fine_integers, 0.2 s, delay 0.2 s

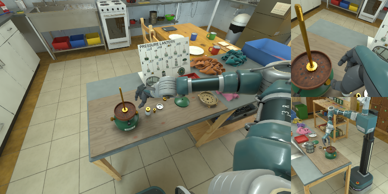R 513 -128 144, -1 42 -91, 100 3 1, 24, tips 15 19 124, 15 74 125, 6 44 74, -10 40 66, -21 39 60. Base. Head -20 48. Camera 127 -31 626, 63 -23 -74, -34 -94 0
51272,-12798,14358,-19490,-20218,-4334,2438,1503,1944,12431,1515,7403,12521,619,4360,7390,-982,4006,6598,-2127,3922,5962,0,0,0,-3475,8361

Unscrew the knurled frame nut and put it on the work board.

51028,-9932,15869,-18840,-20702,-4232,2487,1500,1926,12424,1497,7406,12514,617,4363,7403,-984,4007,6608,-2063,3938,5966,-4,-12,-1,-3472,8356
